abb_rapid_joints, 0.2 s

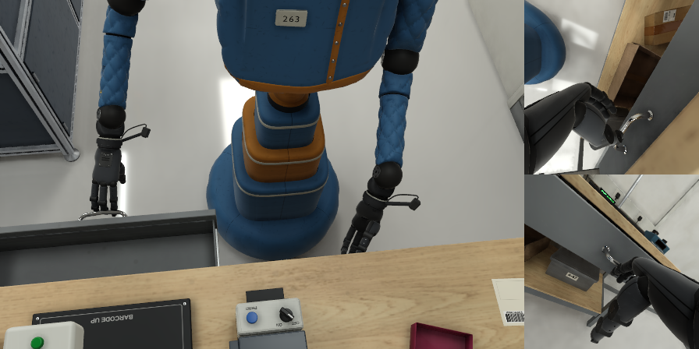R joints -32 31 8 80 0 4 37, 272 -512 15, 31 -7 -95, 93 -20 32, 96, tips 17 -13 122, 29 106 123, 6 102 126, -18 107 121. L joints 6 2 -15 70 26 -33 147, 513 108 52, 84 -52 -14, 12 -8 99, 34, tips 17 -21 124, 26 -72 125, 6 -72 125, -15 -72 121. Torso joints 513. Camera 837 -227 1208, -44 9 -89, 11 99 5
T_ROB_R: MoveAbsJ [-32.1,30.5,7.9,79.8,-0.3,3.7,37.2], vmax, fine, tool0;
T_ROB_R: g_MoveTo 96.0;
T_ROB_R: Set_thumb [16.8,-12.7,121.9];
T_ROB_R: Set_index [29.1,106.0,123.5];
T_ROB_R: Set_middle [5.6,101.6,125.8];
T_ROB_R: Set_ring [-18.0,106.8,121.1];
T_ROB_L: MoveAbsJ [6.0,1.6,-14.7,70.1,26.4,-33.2,147.0], vmax, fine, tool0;
T_ROB_L: g_MoveTo 34.0;
T_ROB_L: Set_thumb [17.0,-21.3,123.7];
T_ROB_L: Set_index [25.8,-71.8,124.5];
T_ROB_L: Set_middle [5.6,-71.7,124.6];
T_ROB_L: Set_ring [-14.8,-72.2,121.1];
Set_torso [513.3];

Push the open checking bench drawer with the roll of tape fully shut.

T_ROB_R: MoveAbsJ [-24.5,32.2,3.9,75.9,0.2,2.0,37.5], vmax, fine, tool0;
T_ROB_R: Set_middle [5.6,109.3,123.8];
T_ROB_L: MoveAbsJ [6.1,1.6,-14.7,70.0,26.4,-33.1,146.9], vmax, fine, tool0;
T_ROB_L: g_MoveTo 33.4;
T_ROB_L: Set_thumb [17.1,-21.4,123.8];
T_ROB_L: Set_index [25.8,-71.1,124.6];
T_ROB_L: Set_middle [5.6,-71.7,124.7];
T_ROB_L: Set_ring [-15.2,-72.4,121.1];
